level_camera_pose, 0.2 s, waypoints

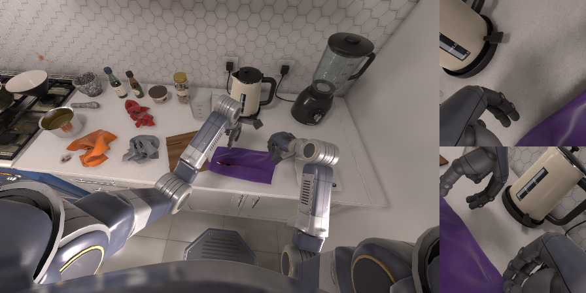R 215 580 346, -2 100 8, -28 -8 96, 0, tips 16 46 122, 21 59 125, 4 58 124, -13 55 121, -28 57 109. L 54 599 405, -12 95 -30, -36 -32 -87, 49, tips 15 -15 125, 24 -79 125, 6 -79 125, -10 -40 66, -21 -39 59. Base. Head 6 57. Camera 1095, 0 84 54, 100 0 0
R554645336498600508472492596000t500500500i500500500m500500500r500500500l500500500 L513650351488595470464468413049t500500500i500500500m500500500r500500500l500500500 B500500500 E500500

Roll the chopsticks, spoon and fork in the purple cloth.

Rt501508497i500492498m500499500 L515652351487594469465466413047t500499500i500501500m500501500r500500499l500501500
